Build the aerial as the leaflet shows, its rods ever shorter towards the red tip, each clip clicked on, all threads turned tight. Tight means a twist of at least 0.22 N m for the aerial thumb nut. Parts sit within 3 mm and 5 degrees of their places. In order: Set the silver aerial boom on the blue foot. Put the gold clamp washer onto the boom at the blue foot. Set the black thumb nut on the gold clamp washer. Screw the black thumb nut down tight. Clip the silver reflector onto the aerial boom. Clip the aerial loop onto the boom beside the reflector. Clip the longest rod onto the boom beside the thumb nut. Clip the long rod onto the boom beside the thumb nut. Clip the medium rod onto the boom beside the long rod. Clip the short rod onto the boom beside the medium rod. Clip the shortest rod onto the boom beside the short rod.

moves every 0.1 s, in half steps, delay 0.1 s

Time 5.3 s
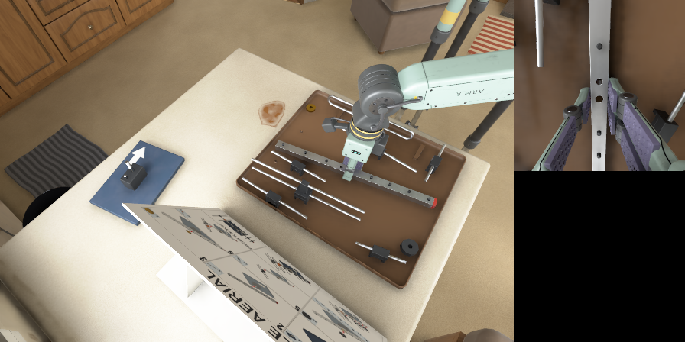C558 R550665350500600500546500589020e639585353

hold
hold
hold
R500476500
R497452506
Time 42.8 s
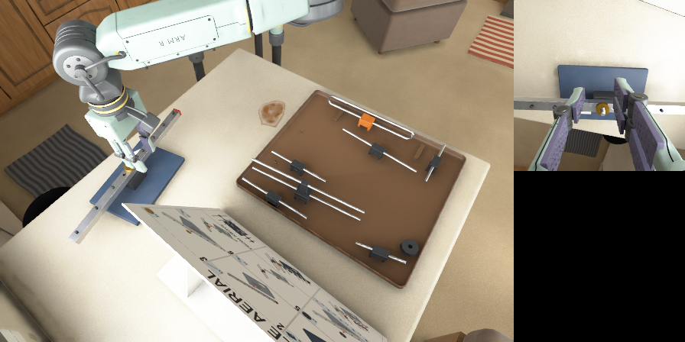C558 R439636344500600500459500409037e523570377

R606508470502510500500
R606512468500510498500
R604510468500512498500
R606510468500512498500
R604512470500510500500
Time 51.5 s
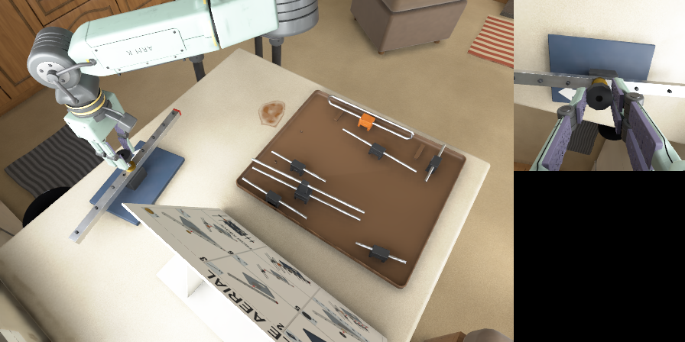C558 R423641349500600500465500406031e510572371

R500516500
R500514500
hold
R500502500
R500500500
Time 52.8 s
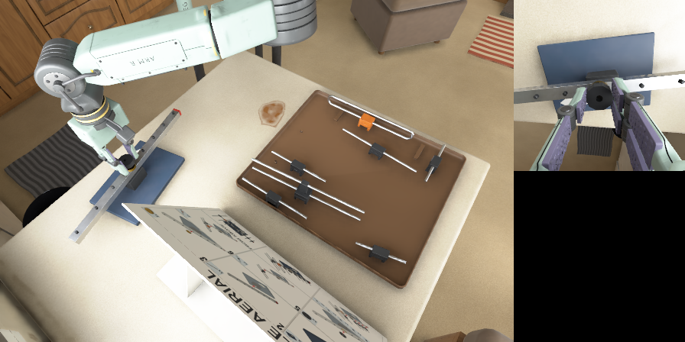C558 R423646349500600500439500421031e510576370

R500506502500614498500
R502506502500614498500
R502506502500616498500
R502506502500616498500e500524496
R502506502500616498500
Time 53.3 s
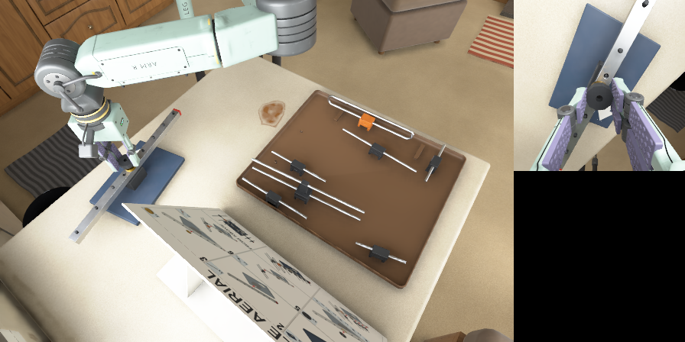C558 R422646348499600500400500510031e511580369

R502504502500614498500
R502504502500616498500
R502504500500614498500
R502504500498616498500
R502504500498616498500
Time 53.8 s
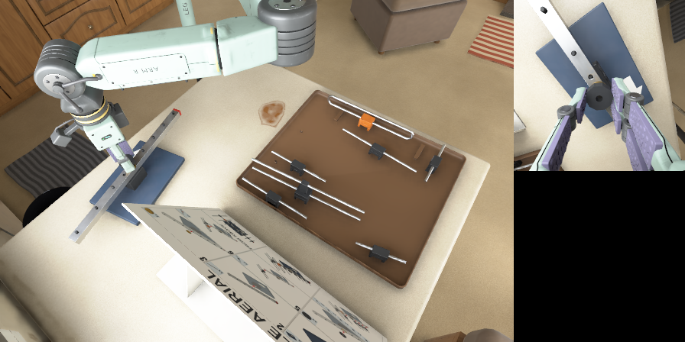C558 R422646349500600500457499590031e511585369

R502504500498616498500
R502504500498616500500
R502504500498616500500e500520498
R502504500498614500500
R502504500498614500500
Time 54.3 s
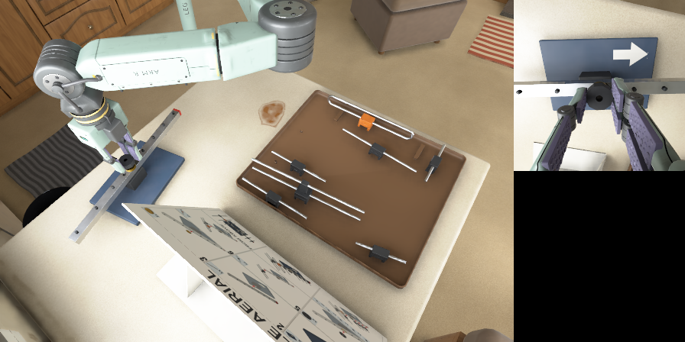C558 R422646349500600500555500584031e511588368

R502504500498614500500
R502504500500616500500
R502504500500616500500
R502504500500614500500
R502504498500614500500
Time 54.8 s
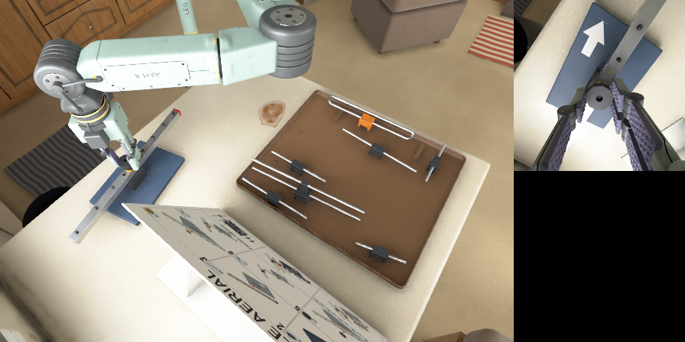C558 R422646349500600500600500498031e511590368

R502504500500614500500
R500504500500608500500
R500504500500570500500
hold
hold
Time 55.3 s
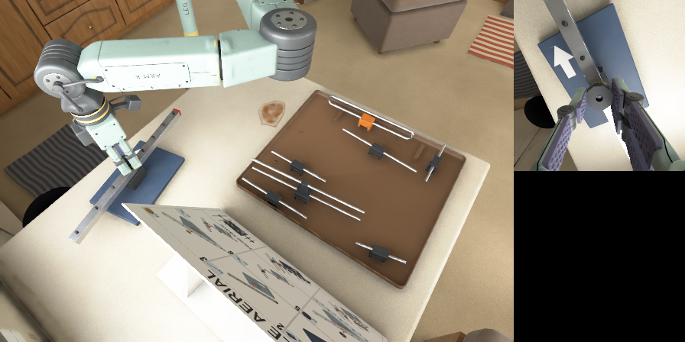C558 R423646349500600500561500420031e511591368

hold
R500504500500502500512
hold
hold
hold
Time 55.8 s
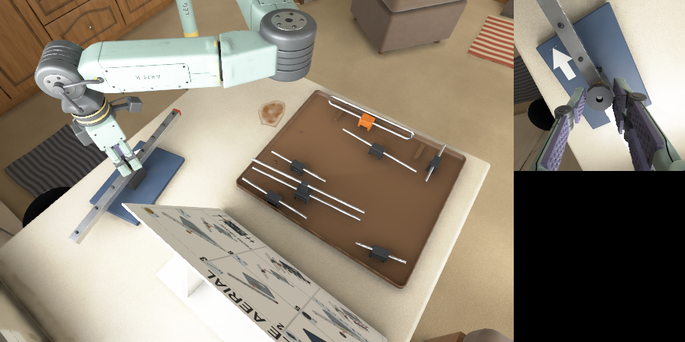C558 R422646349500600500558500419039e511591368

hold
hold
R500500500500474500500
R500500500500430500500e500500500
R500500500500398500500
R500500500500384500500
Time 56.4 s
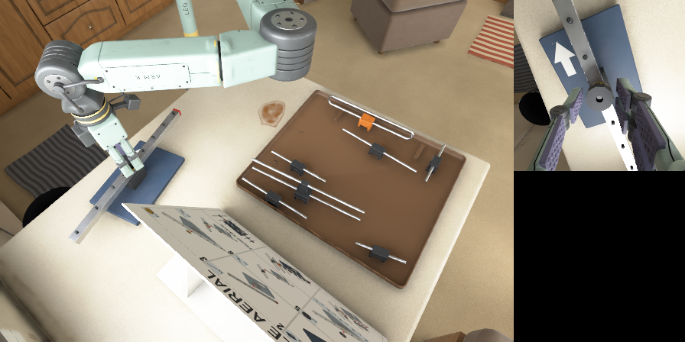C558 R423646349500600500575500433043e511591368

R500500500500382500500
R500500500500384500500
R500500498500384500500e500500500
R500500498500382500500
R500500500500382500500
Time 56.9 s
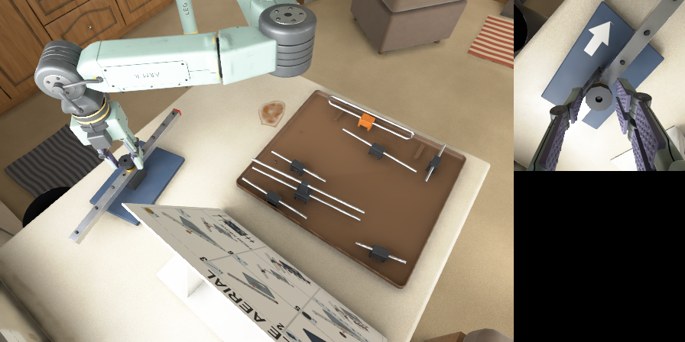C558 R423646349500600500595500530043e511589368

R500498500498386500500
R500500500498384500500
R502500500500384502500
R502500500500384502500
R500500500500386500500
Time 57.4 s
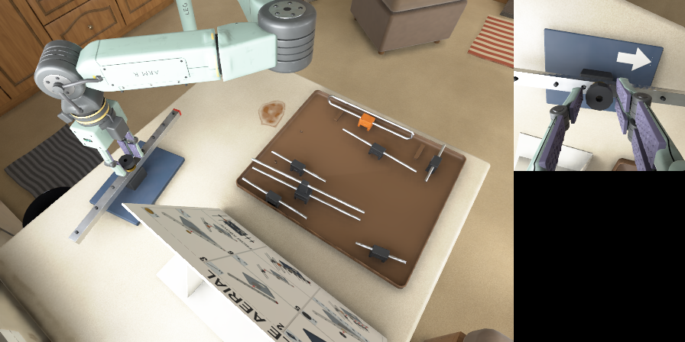C558 R423646349500600500520500598043e511587368

R498500502500382500500
R500500500500384500500e498494500
R500500500500384500500
R500500500500386500500
R500500500500386500500
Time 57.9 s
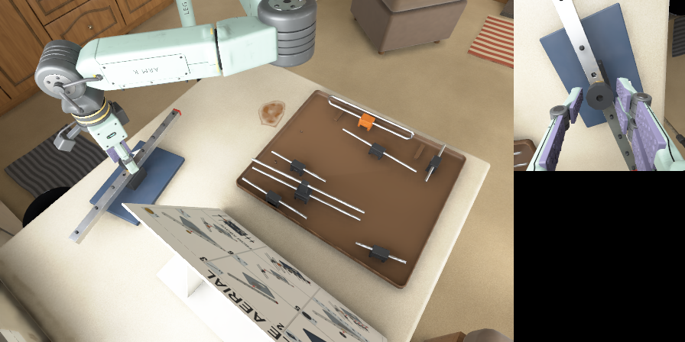C558 R423646349500600500425500566043e511584369

R500500500500384500500
R500500500500382500500
R500500500498382500500
R500500500498382500500
R500500500500384502500
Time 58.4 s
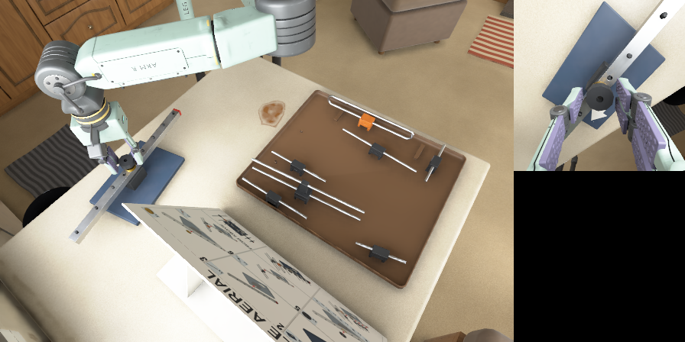C558 R423646349500600500405500469043e510579369

R500500500500408502500
R500500500500452500500
hold
hold
R502500500500502500477
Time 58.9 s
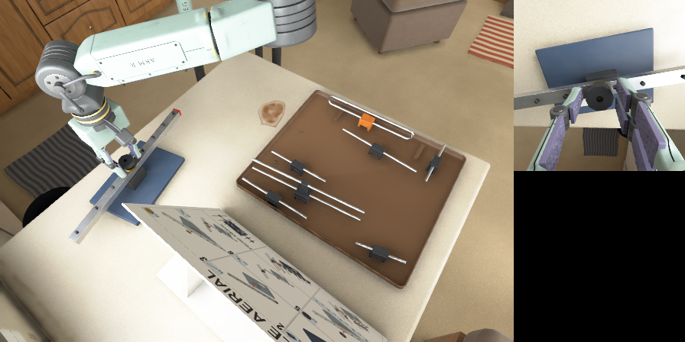C558 R422646349500600500441500419043e510576370

hold
R500500500500500500500
hold
hold
hold
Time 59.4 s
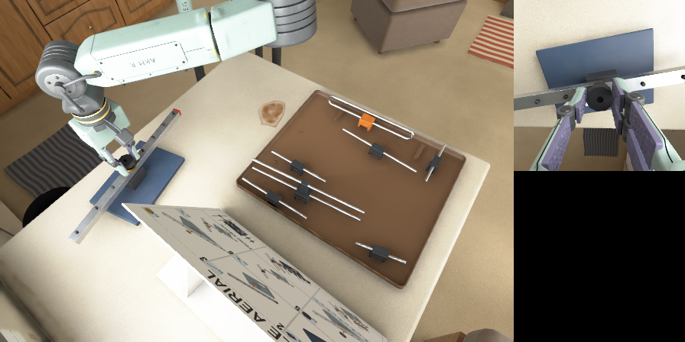C558 R423646349500600500441500419032e510576370

hold
hold
R500500500500524500500
R500500500500566500500
R500500500500596500500e502524496
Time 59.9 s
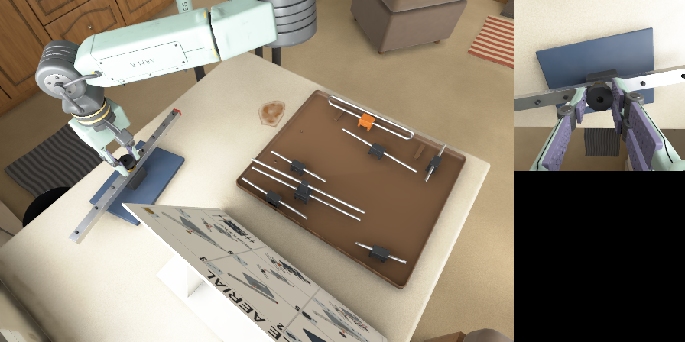C558 R423646349500600500437500423031e510576370

R500500500500604500500
R500500502500606500500
R500500502500610500500
R500500502500608498500
R500498502500610498500
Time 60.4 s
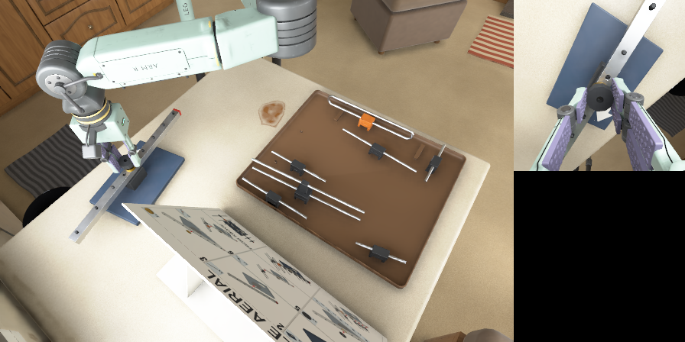C558 R423646348500600499400500503031e511581369

R500498502500608498500
R500498502500608498500
R502498502500608498500
R502498502500608498500
R502498502500608498500e500514498
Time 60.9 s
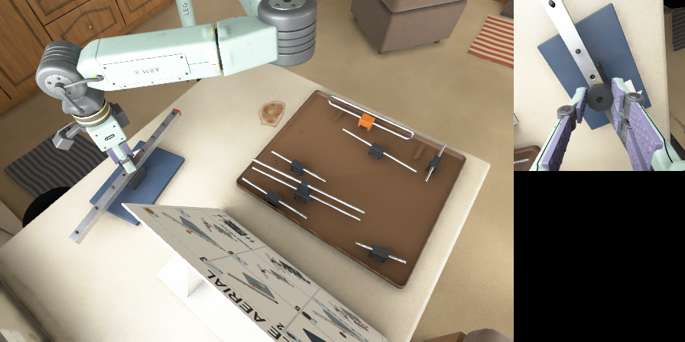C558 R422646348499600500447500585031e511584369

R502498502500608498500
R502498502500610498500
R502498502498608498500
R504498502498606498500
R504498500498608498500
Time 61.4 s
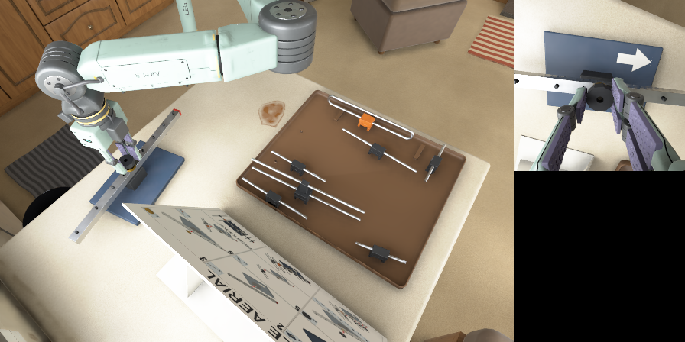C558 R422647349499600500541500591031e511588368

R504498500498610498500
R504498500498608498500e500512498
R504498500498608500500
R504498500500606500500
R502498498500608498500
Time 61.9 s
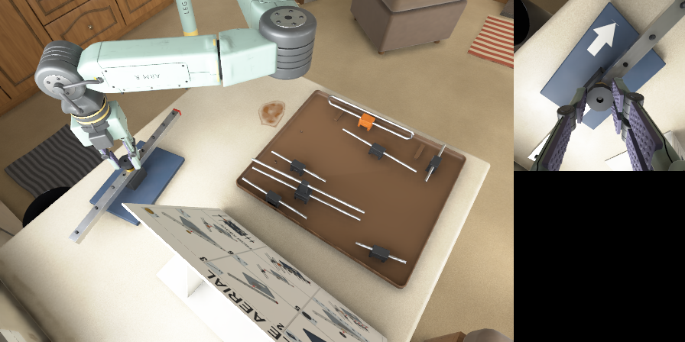C558 R422647349500600500598500518031e511590368

R502498498500610500500
R502498498500608500500
R502498498498610500500
R502498498498584500500e500508500
R502498498500544500500
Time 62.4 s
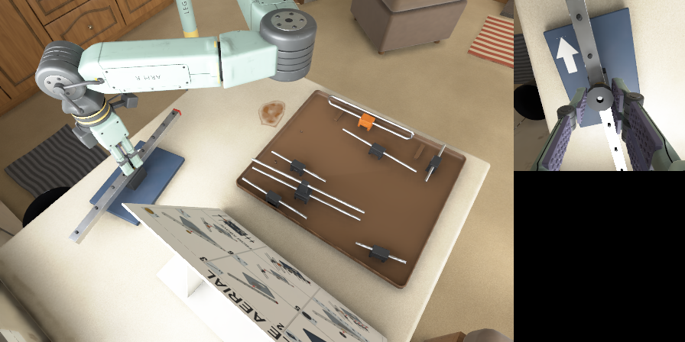C558 R422647349500600500570500428031e511591368

hold
hold
hold
R500498498498498500512
hold
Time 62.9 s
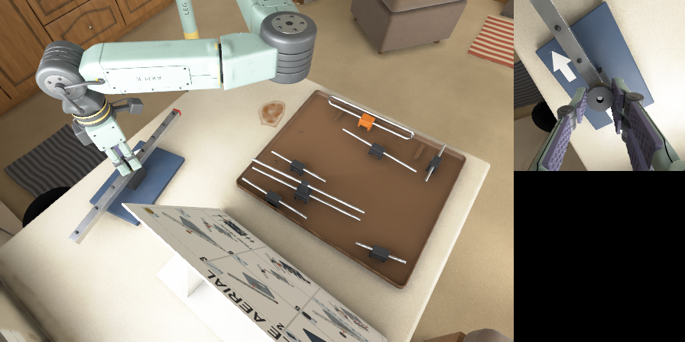C558 R423647349500600500554500416031e511593368

hold
hold
hold
hold
R500500500500476500500
R500500500500432500500
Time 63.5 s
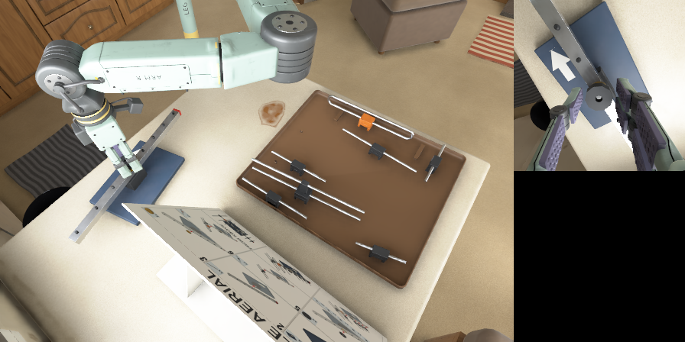C558 R423646349500600500555500416043e511592368

R500500500500398500500
R500500500500386500500
R500500500500382500500
R500500500500384500500
R500500500500382502500e500500500
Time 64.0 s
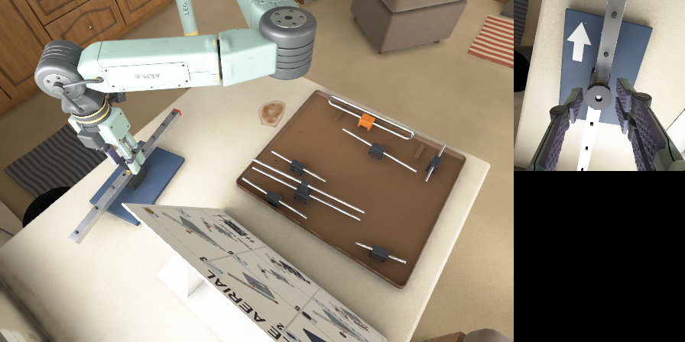C558 R423646349500600500599500484043e511590368

R500500500500386502500
R500500500500384502500
R500500500500384500500
R500498500500382500500
R500500500500384500500
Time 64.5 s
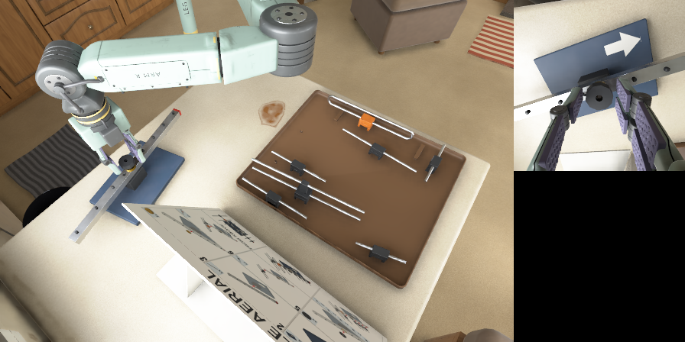C558 R423646349500600500562500578043e511589368

R500500500500384500500
R500500500500386500500
R500498500500386500500
R500500500500384500500
R500500500500382500500
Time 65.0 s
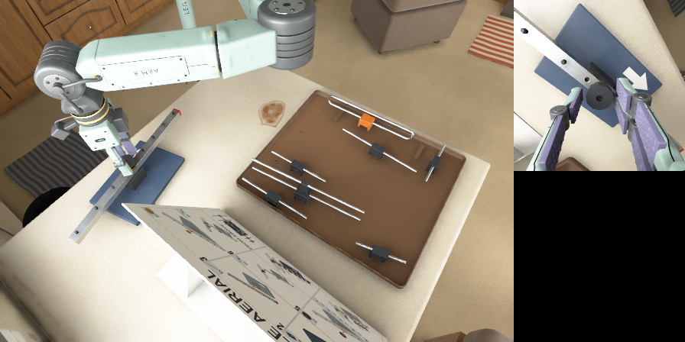C558 R422646349500600500465500594043e510585368

R500500500498386500500e502492502
R500500500498382502500
R500500502500384502500
R502500500500386500500
R500500500500384500500
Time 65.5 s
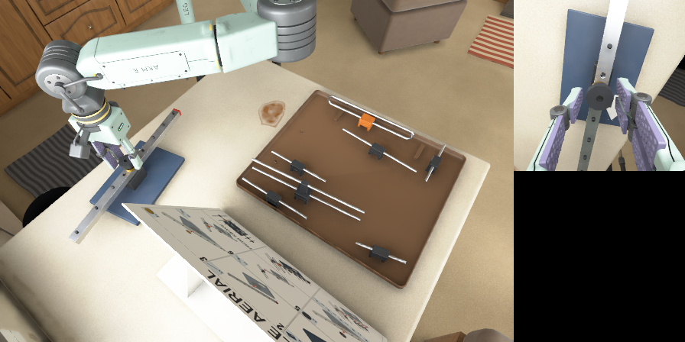C558 R423646349500600500401500515043e511582369

R500500500500384500500
R500500500500384500500
R500500500500408500500
R500500500500454500500
hold
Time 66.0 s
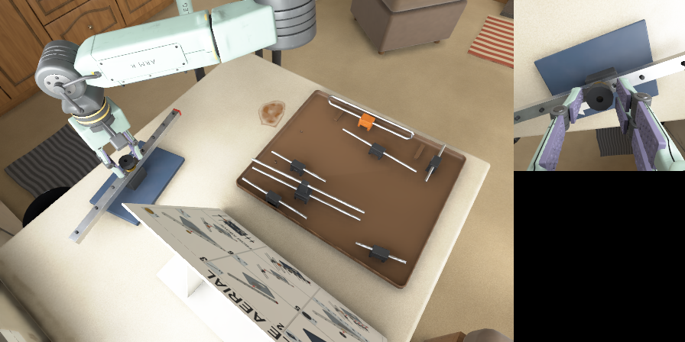C558 R423646349500600500433500426043e510577370

hold
R500500500500502500477
hold
hold
hold
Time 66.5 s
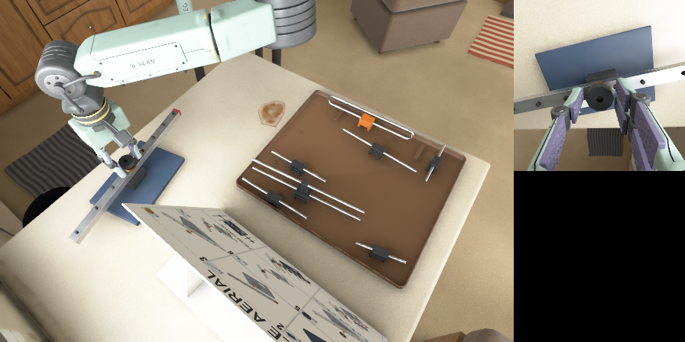C558 R423646349500600500437500422038e510576370

hold
hold
hold
hold
R500500502500524500500
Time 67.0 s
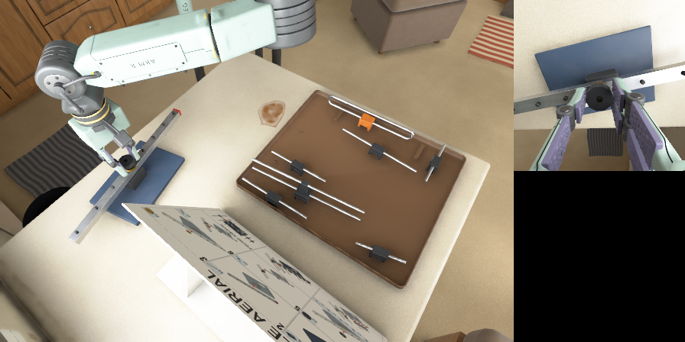C558 R423646349500600500437500422032e510576370

R500500502500568500500
R500500502502604500500e506522497
R500500502502614500500
R500500502500618500500
R502498502500618500500
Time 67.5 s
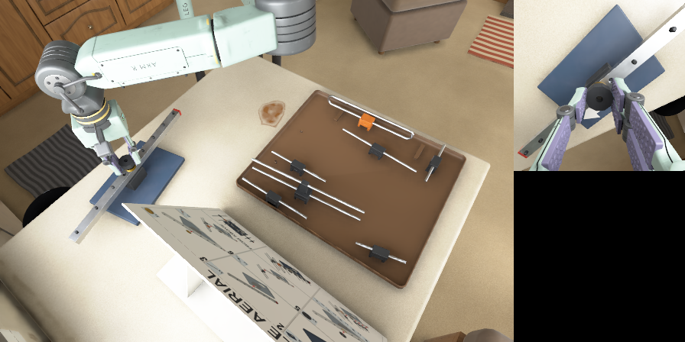C558 R422646348500600500404500473032e510580369

R502498502502618498500
R502498502502620498500
R502498502500616498500e498524496
R502498502500616498500
R502498502500618498500
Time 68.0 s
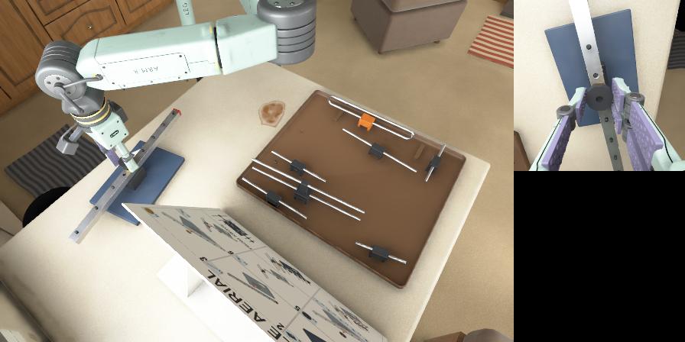C558 R422646348500600500428500570032e511584369

R502498502500618498500
R502498500500620498500
R502498500500618498500
R502498500500618498500
R502498500500616498500
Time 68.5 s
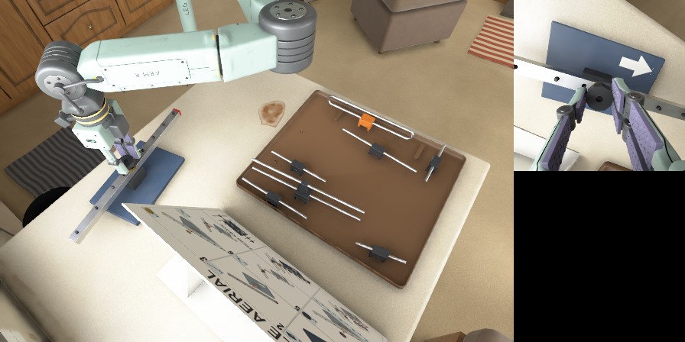C558 R422647349500600500525500597032e511588368

R502498500500618498500
R502498500500614498500
R502498500498616498500
R502498498498618498500
R502498498500616498500
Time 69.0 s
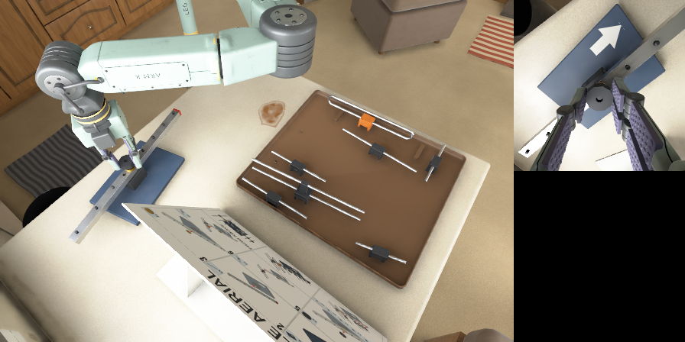C558 R422647349500600500596500527032e511590368

R502498498500616498500e498512498
R502498498500616498500
R500498498498616500500
R500498500498590500500
R500498500498548500500
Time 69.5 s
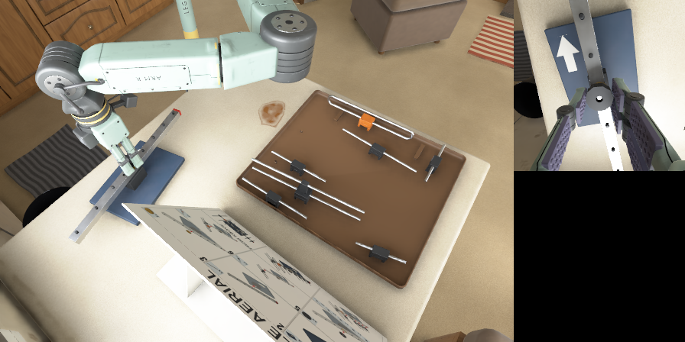C558 R423647349500600500572500430032e511592368

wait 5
R500496500
hold
hold
R500496500498500500511
hold
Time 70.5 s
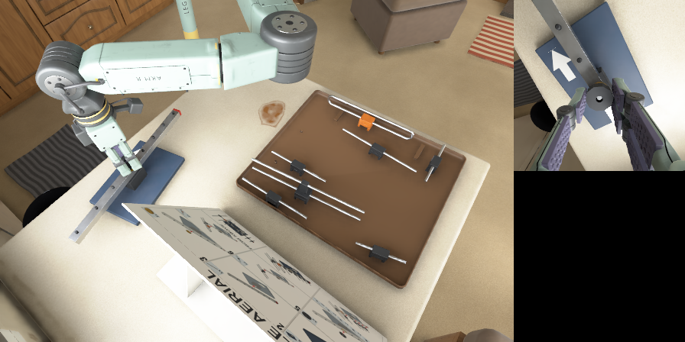C558 R423647349500600500556500417032e511592368

hold
hold
hold
hold
R500500502500474500500
R500500500500430500500
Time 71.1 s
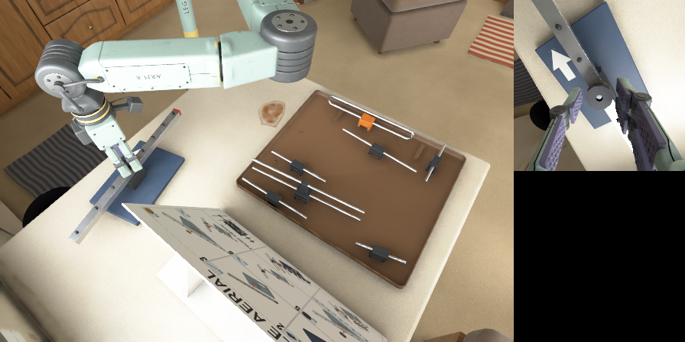C558 R423646349500600500556500417043e511592368

R500500500500398500500
R500500500500386500500
R500500500500384500500e498500500
R500498500500384502500
R500500500500386502500
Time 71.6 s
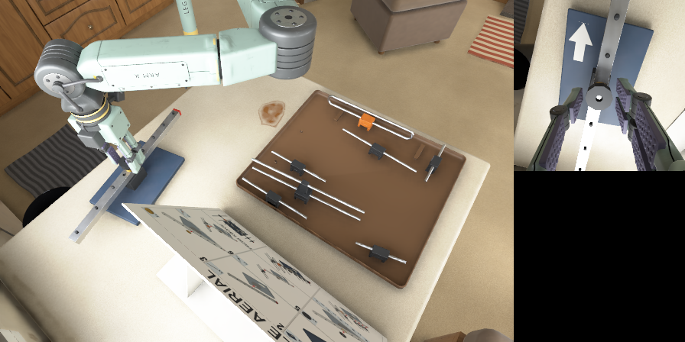C558 R423646349500600500599499487043e510590368

R500498500500384500500
R500500500500384500500
R500500500500382500500
R502500500500384500500
R500500500500382500500
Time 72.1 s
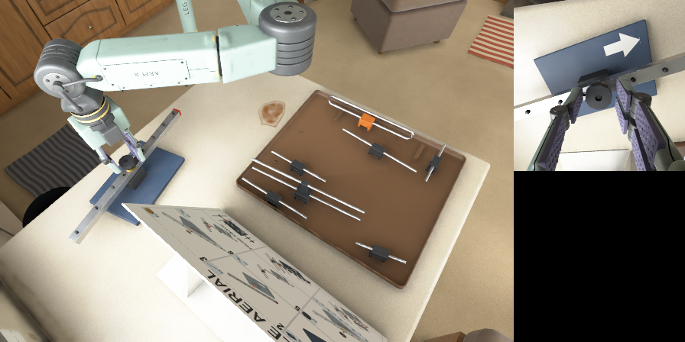C558 R423646349500600500562500578043e511588368

R500500500500382502500
R500500500500382502500
R500500500500382500500e502490502
R500500500500384500500
R500500500500384500500
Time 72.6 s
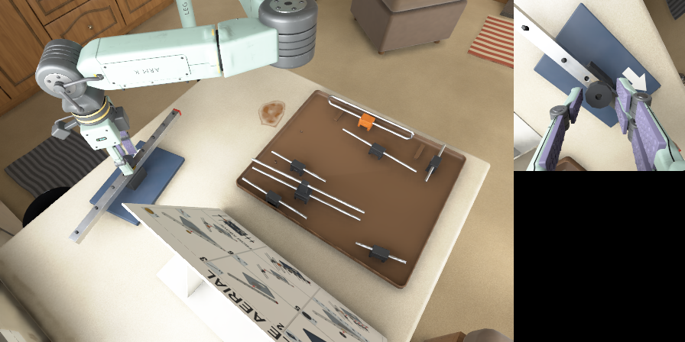C558 R423646349500600500462500593043e511585369

R500498500500384500500
R500500500500384500500e500488502
R500500500500386500500
R500500500500386500500
R500500500500382500500
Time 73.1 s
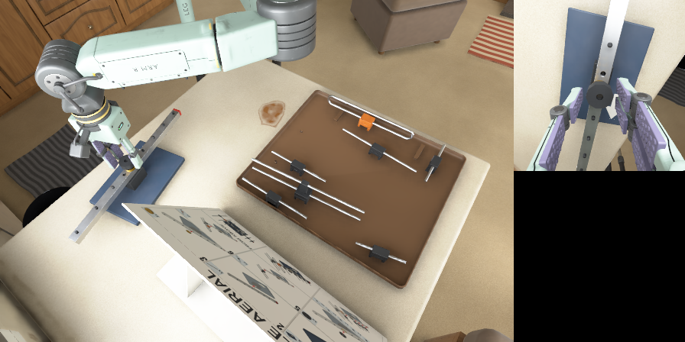C558 R423646349500600500401500514043e511582369

R500500500500382500500e498486502
R500500500500386500500
R500500500500408500500
R500500500500452500500
hold
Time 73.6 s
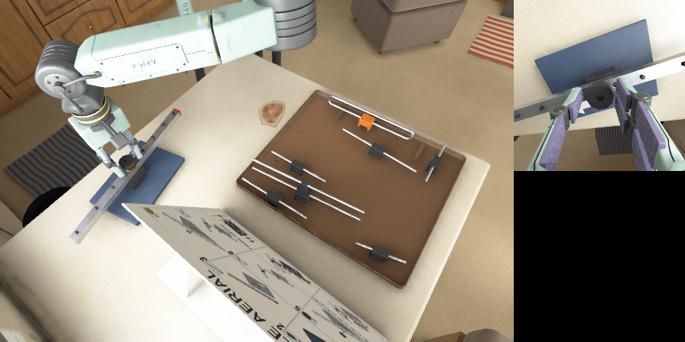C558 R423646349500600500434500425043e510577370

hold
R500500500500500500477
hold
hold
hold
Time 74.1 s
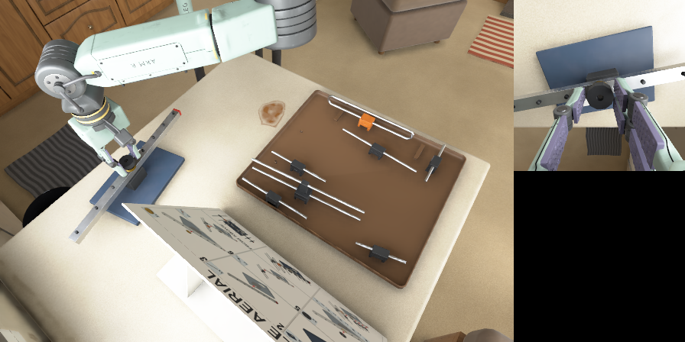C558 R423646349500600500439500421034e510577370

hold
hold
hold
hold
R502500502500524500500
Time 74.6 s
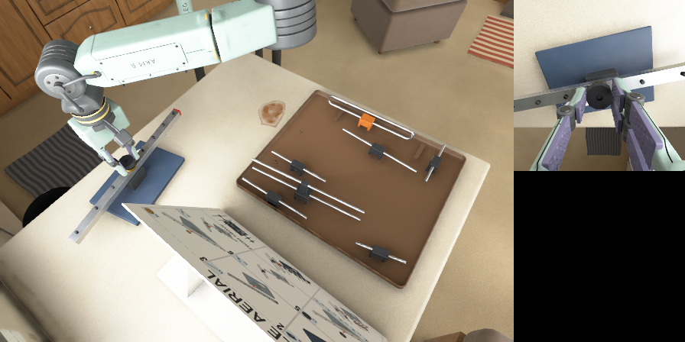C558 R422646349500600500439500421032e510577370

R502500502500566500500
R502500502500596500500
R502500502500606500500
R500500502500608500500
R500500502500610498500
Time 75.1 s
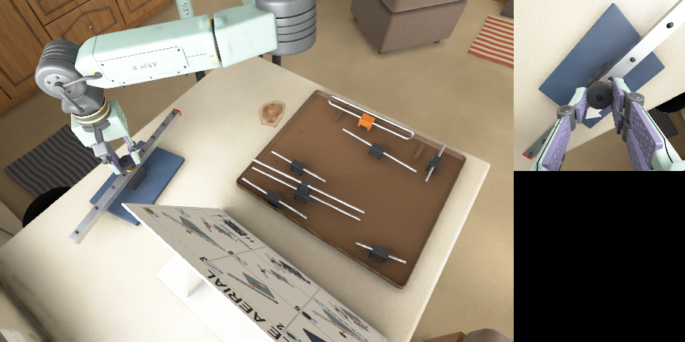C558 R422646349500600500403500477031e511579370

R502500502500610498500
R502500502500610500500e500524496
R502500502500608498500
R502500502500610498500
R502500502500608498500
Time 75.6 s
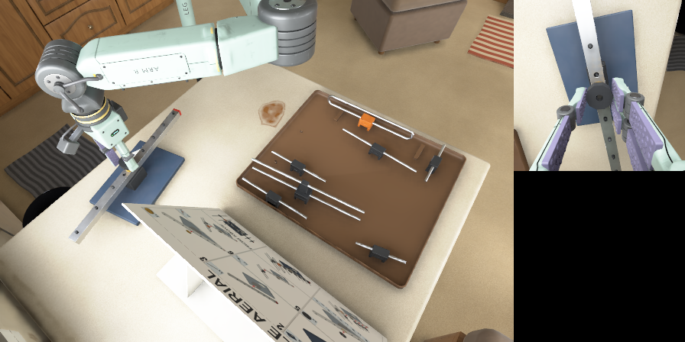C558 R422646349500600500426500567031e511584369

R502498502500608498500
R502498502500608498500
R502498502500608498500
R502498502500608498500
R502498502500608498500
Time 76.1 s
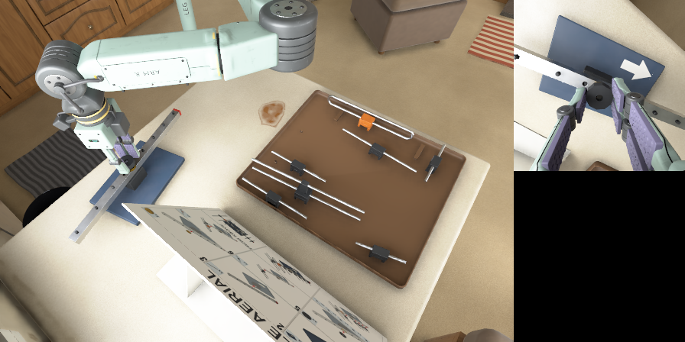C558 R422646349499600500514500599031e511587368

R502498502500608498500
R502498502500610498500
R502498502500610500500e498516498
R502498502500608500500
R502498502500608500500
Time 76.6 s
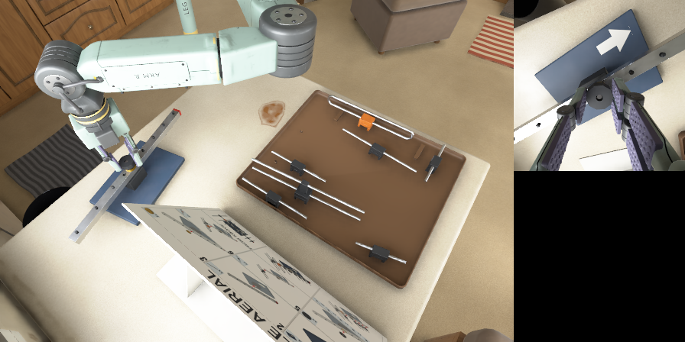C558 R422646349500600500589500546031e511589368

R502498502500610500500
R502498502500608500500
R502498502500610500500
R502498500500610500500
R502498500500608500500
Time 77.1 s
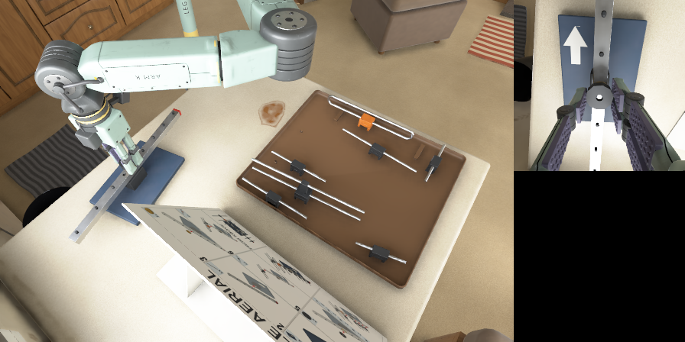C558 R422646349500600500588500452031e511591368

R502498500500584500500e500508500
R502498502500542500500
hold
hold
R500498500500500498512
